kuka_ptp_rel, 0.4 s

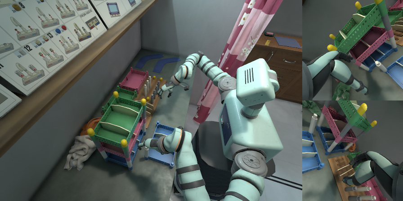R joints 75 76 -43 134 100 -95 86, 448 -172 249, 2 1 -100, 95 32 2, 37, tips 13 14 104, 20 65 105, 5 64 105. L joints 90 83 -52 127 110 -99 93, 469 211 304, 0 -1 -100, -100 8 0, 81, tips 13 10 103, 20 -89 104, 6 -90 105. Torso joints 205. Base. Camera 444 462 935, 9 -64 -76, -98 -18 3

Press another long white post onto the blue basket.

R: PTP_REL {A1 -13.62, A2 11.08, A3 6.80, A4 -7.95, A5 -1.35, A6 13.96, A7 -19.25}
R: GRIP(37.1)
L: PTP_REL {A1 -0.09, A2 -0.14, A3 -0.05, A4 -0.23, A5 -0.11, A6 0.05, A7 -0.16}
